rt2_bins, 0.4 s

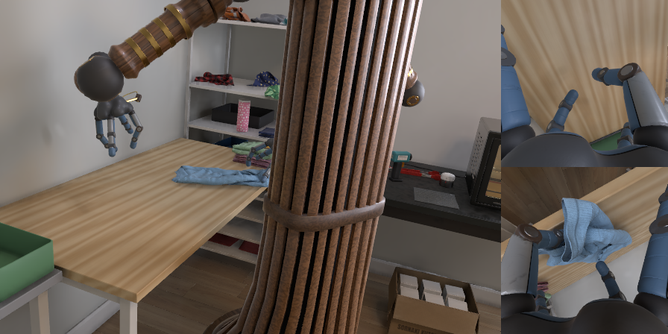R 438 -139 830, 32 56 -76, 38 66 65, 74, tips 0 -46 179, 143 0 160, 0 47 179, -146 0 157. L 472 425 974, -13 -22 -97, -48 -84 26, 44, tips 0 32 179, 146 0 157, 0 -32 179, -145 0 159. Base. Camera -981 888 1427, 78 -54 -32, -54 -83 9

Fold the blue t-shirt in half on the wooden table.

0 127 127 125 118 133 128 176 128 133 128 128 128 128 128 124 128 128 128 128 128 128 128 128 128 128 197 128 128 128 128 128 128 128 128 128 128 128 128 128 128 128
